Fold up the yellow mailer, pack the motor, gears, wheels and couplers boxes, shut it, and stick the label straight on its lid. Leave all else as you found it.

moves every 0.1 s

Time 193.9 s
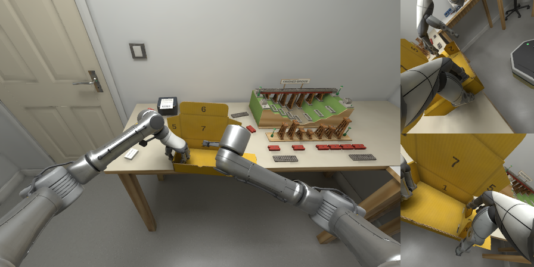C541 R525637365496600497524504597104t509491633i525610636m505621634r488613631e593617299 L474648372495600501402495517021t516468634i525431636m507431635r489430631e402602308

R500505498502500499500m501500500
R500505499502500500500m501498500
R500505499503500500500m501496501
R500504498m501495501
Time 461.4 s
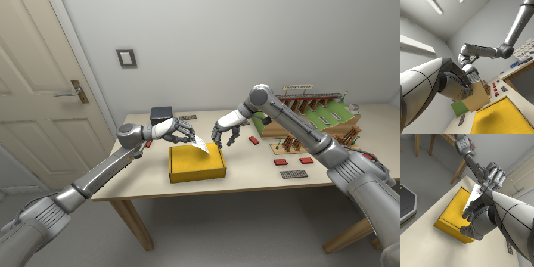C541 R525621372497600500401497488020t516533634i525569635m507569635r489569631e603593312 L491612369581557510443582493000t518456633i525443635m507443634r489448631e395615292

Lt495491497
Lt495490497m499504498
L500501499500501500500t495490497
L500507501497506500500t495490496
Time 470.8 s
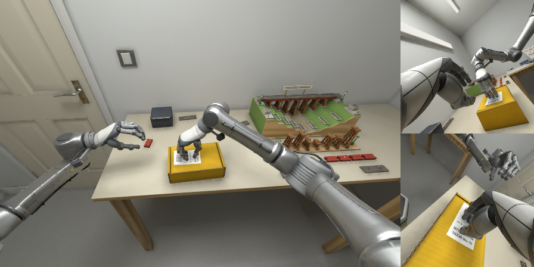C541 R489635368499600500401499487017t515532635i525565635m506565635r489565631e578601318 L439611366580557519448582475035t514475634i525423635m507423635r489423631e369607271

R491504497t502512497 L473465498500484500500
R489504497t502510498 L474463498500484499500
R488503497 L476465498500486499500e487490480
R488503497t501505499 L486479498501492500500e494496489
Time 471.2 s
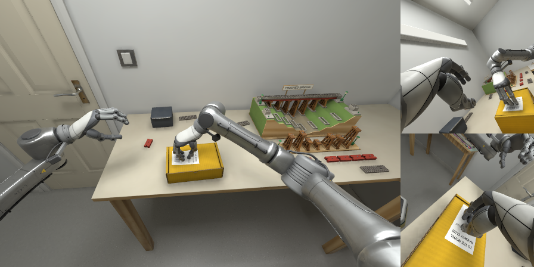C541 R484635367498600500401498487009t517539634i525565635m506565635r489565631e575602319 L427595367573557537455581463049t513481634i525417635m507417635r489416631e361601259

R488503497t501504499m501500500 L497493499501497500500
R490504497t501503499
R492505498t500502499
R495505498t500501500m500500501
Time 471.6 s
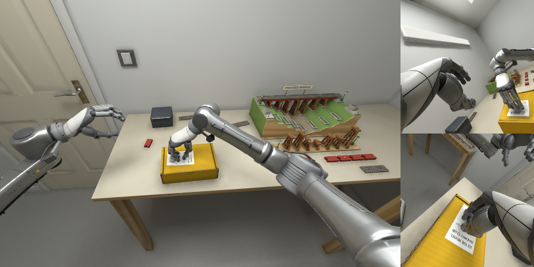C541 R480635367498600500401498487009t517540633i525565635m507564635r489565631e572602319 L426593367572557539456582462049t513482634i525417635m507417635r489416631e360601258

Rt500501500m500501501
Rt500501500
hold
Rt500501500
Rm500502501
hold
Rt500501500
Rt500500501m500502501
hold
Rm500503501
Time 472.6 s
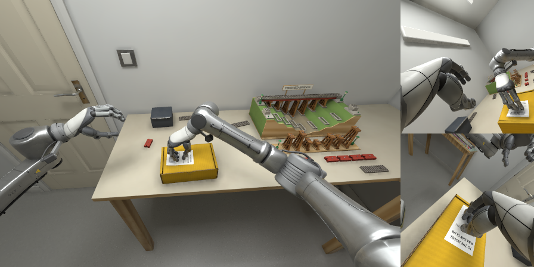C541 R479635367498600500401498487011t516538635i525565635m507565636r489565631e571601320 L426593367572557539456582463049t513482634i525417635m507417635r489416631e360601258

Rt500499500 L501500500
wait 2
Rm499501500 L501499500
Rt500499500
R505499499t499495500i500503500m500504500r500504500
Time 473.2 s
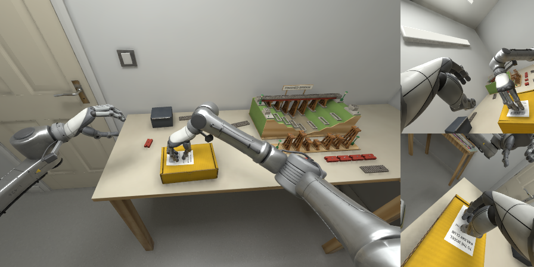C541 R479635366498600500401498487012t516537634i525565635m506566635r489565631e571601320 L426594367573557539456582463049t513482634i525417635m507417635r489416631e360601259

R510486500t499491500i500507500m500508500r500507500
R519471502i500506500
R528462502t499496500m500503500 L502498498500500500500
R535464502500502502500i500502500
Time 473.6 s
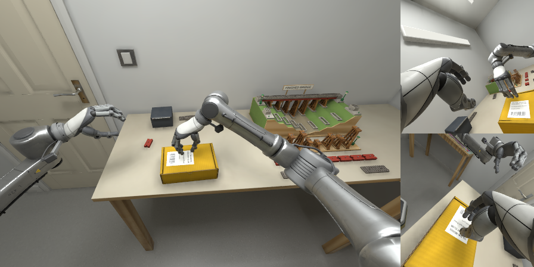C541 R488623367497600500401497487027t515529634i525571635m506573635r489572631e578597320 L427593367573557539456582462049t513482634i525417635m507417635r489416631e361601258

R540471503500504503500t500497500i500504500m500502500r500504500
R544477503500506503500t499494500i500508500m500506500r500508500
R545480503499507503500t498491500i500510500m500510500r500510500 L501499499
R546482503499508504500t499491500i500509500m500509500r500509500
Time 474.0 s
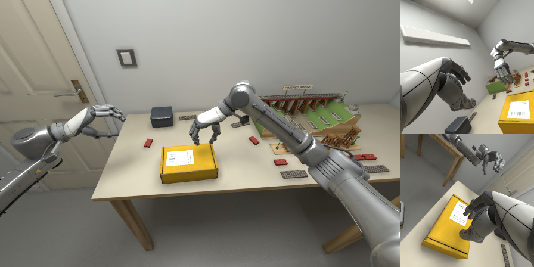C541 R506613369492600501400492497041t514522634i525580635m506580635r489580631e593595316 L426593367573557539456582462049t513482634i525417635m507417635r489416631e360601258

R546482502500508504500
R545482502500507504500
R545482503500507504500
R545482503500508504500
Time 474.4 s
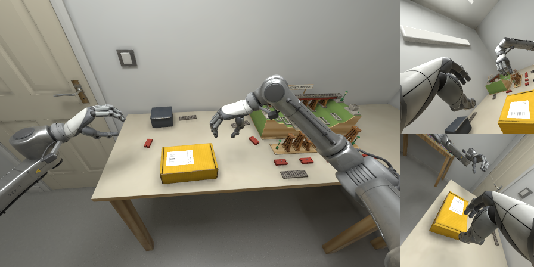C541 R526605370486599503401485509049t513518634i525584635m506584635r489584631e608593309 L426593367573557539456582462049t513482634i525417635m507417635r489416631e360601258

R545482503499508504500
R545482503499508504500
R545481503500508504500
R534486502500506503500
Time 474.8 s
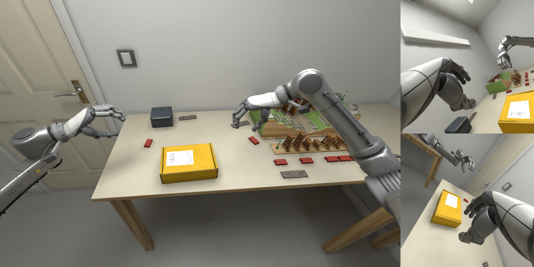C541 R545597372480598505404479520050t513518634i525584635m506584635r489584631e620590301 L426593367573557539456582462049t513482634i525417635m507417635r489416631e360601258

R516493500
hold
hold
hold
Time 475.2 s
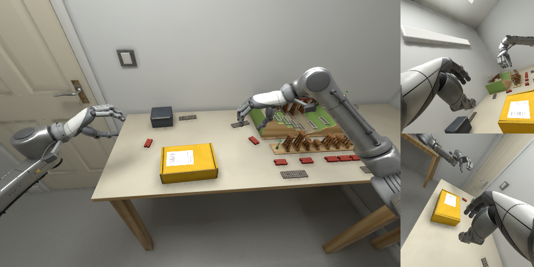C541 R547597372479598504405479521050t513518634i525584635m506584635r489584631e622589299 L426594367573557539456582462049t513482634i525417635m507417635r489416631e360601258

R479506497500497498500t501505500i500497500m500496500r500497500
R458513495500494496500t501509500i500493500m500493500r500493500
R450516494500493496500t502512500i500490500m500490500r500490500
R450515494500492496500t502511500i500489500m500489500r500489500
